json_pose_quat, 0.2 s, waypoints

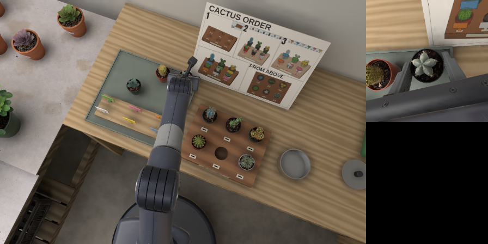R 723 34 59, 56 3 -83, 5 -100 0, 55. Base. Camera 279 -49 1048, 26 6 -96, 21 -98 0
{"arm": {"position": [0.723, 0.034, 0.059], "rotation": [0.006, -0.955, -0.026, -0.294], "gripper": 0.055}, "base": [0.000, 0.000, 0.000]}

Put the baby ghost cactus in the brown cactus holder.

{"arm": {"position": [0.722, 0.034, 0.069], "rotation": [0.006, -0.955, -0.025, -0.295], "gripper": 0.049}}
